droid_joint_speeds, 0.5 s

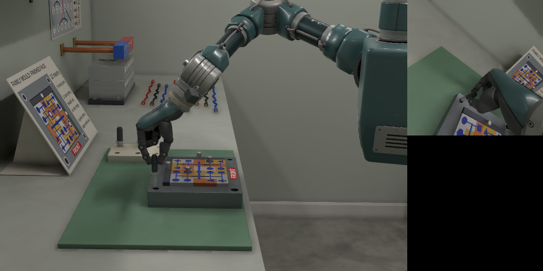R joints 111 30 -121 110 61 -52 80, 552 -6 975, 0 0 -100, 97 26 0, 3, tips 15 33 124, 16 57 126, 7 46 63, -10 42 56, -22 42 51. Torso joints 696. Base. Camera 162 1100 1382, 23 -93 -29, -97 -25 2

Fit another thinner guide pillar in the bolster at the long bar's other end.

[-0.04, 0.02, -0.01, 0.02, -0.08, 0.00, 0.05, 1.00, 0.000, 0.000, 0.000, 0.000, 0.000, 0.000, 0.000, 0.000, 0.000, 0.000, 0.000, 0.000, 0.000, 0.000, 0.000, 0.000, 0.000, 0.000, 0.000]
